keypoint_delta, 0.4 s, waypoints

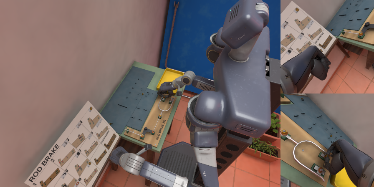R 154 982 801, -3 100 2, -95 -4 30, 0, tips 17 35 106, 19 56 108, 6 44 69, -10 42 62, -21 41 56. L -89 939 361, 0 100 0, 66 -1 -75, 0, tips 21 -44 80, 18 -47 124, 6 -44 74, -10 -40 66, -22 -39 60. Base. Camera 1005, 0 76 65, 100 0 0

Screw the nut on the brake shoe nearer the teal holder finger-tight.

R500499500505501498495500501t500497500i500506500m500500499r500500499l500500500 L500500500t501500501i500499500m500500500r500500500l500500500 B500500500
